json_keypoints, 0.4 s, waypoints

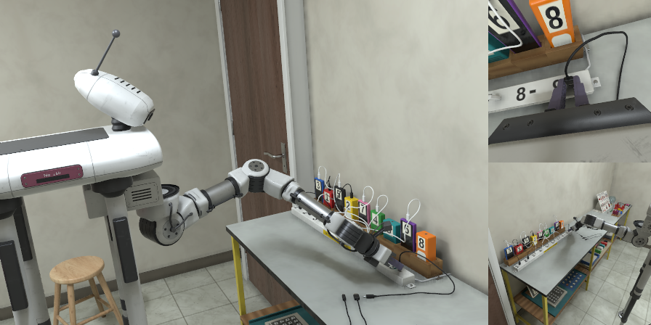R 932 -182 57, 75 -1 -67, 0 -100 1, 16. Base. Camera 29 -1390 822, 32 91 -26, 93 -35 -10
{"arm": {"points": [842.8, -181.2, 136.5, 932.4, -164.2, 56.5, 932.4, -200.0, 56.8]}, "base": [0.0, 0.0, 0.000]}

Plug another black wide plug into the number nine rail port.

{"arm": {"points": [843.1, -181.5, 115.8, 932.3, -172.1, 35.4, 932.2, -192.4, 35.5]}, "base": [0.5, 0.2, 0.000]}
